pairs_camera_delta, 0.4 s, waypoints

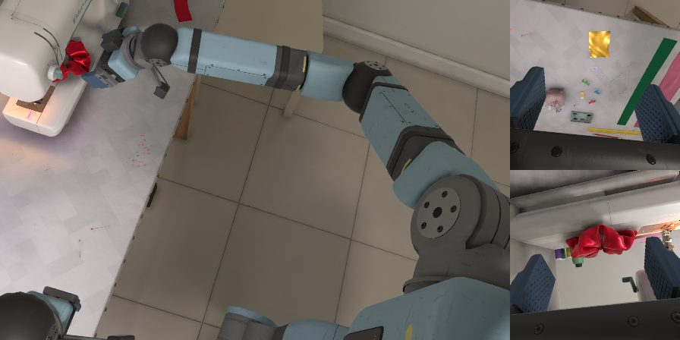R -313 -225 1025, -81 3 59, -27 87 -42, 94. L -269 226 651, -18 38 91, -26 87 -41, 94. Camera 1775, 18 -38 -91

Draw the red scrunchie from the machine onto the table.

R: position x=-49 y=-4 z=+9 rotation rx=+3.0 ry=-9.8 rz=+4.6 | L: position x=+0 y=+0 z=+0
